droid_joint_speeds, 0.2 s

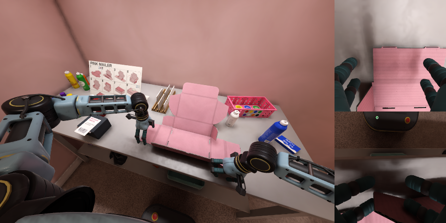R joints 74 63 -98 128 76 -65 -27, 351 -155 21, 0 23 -97, -4 97 23, 36, tips 18 -26 111, 19 26 111, -19 26 111, -19 -26 111. L joints 85 60 -100 111 -98 78 53, 435 240 48, 0 0 -100, 100 0 0, 98, tips 19 57 131, 19 -57 131, -19 -57 131, -19 58 131. Torso joints 668. Base. Head 17 45. Camera 131 24 571, 68 21 -71, 29 -96 0

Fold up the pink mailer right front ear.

[-0.08, -0.02, -0.04, -0.03, -0.11, 0.07, 0.02, 0.68, 0.000, 0.000, 0.000, 0.000, 0.000, 0.000, 0.000, 0.000, 0.000, 0.000, 0.000, 0.000, -0.15, -0.28, -0.01, -0.42, -0.05, -0.14, -0.12, 0.13, 0.000, 0.010, -0.005, 0.000, -0.009, -0.005, 0.000, -0.014, -0.005, 0.000, 0.010, -0.007, 0.000, 0.000, 0.000, 0.00, 0.00, 0.00]
